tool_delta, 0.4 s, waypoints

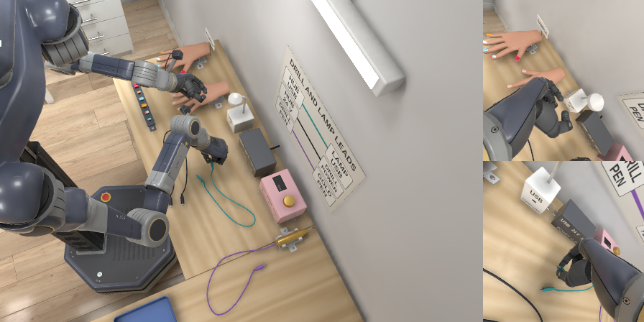R -25 1196 547, -14 97 -21, 94 20 28, 0, tips 15 37 124, 16 57 125, 6 44 68, -10 41 60, -22 40 55. L -47 1088 730, 77 53 -34, -5 -49 -87, 12, tips 17 -28 106, 17 -66 108, 6 -43 74, -10 -40 66, -22 -39 59. Base. Camera 2069, 6 91 41, 100 -6 0

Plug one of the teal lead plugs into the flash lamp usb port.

R499509494516520523500t501504499i501495499m500500500r500500500l500499500 L500500500500500500501t500500500i500500500m500500500r500500500l500500500 B500500500
